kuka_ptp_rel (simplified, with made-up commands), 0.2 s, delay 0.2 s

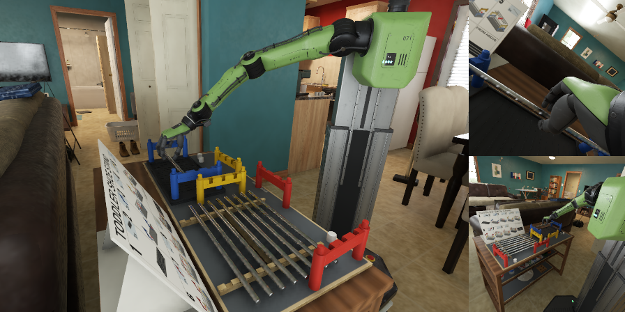R joints -39 72 54 -2 106, 263 -775 107, 15 -17 -97, 63 -75 22, 26, tips 15 26 125, 23 67 126, 6 67 125, -10 40 66. Torso joints 768. Base. Camera 1100 -368 441, -93 -17 -34, -19 98 3

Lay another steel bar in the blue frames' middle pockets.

PTP_REL {A1 -8.51, A2 6.65, A3 0.75, A4 3.08, A5 10.03}
SET_torso({t1 2.0})
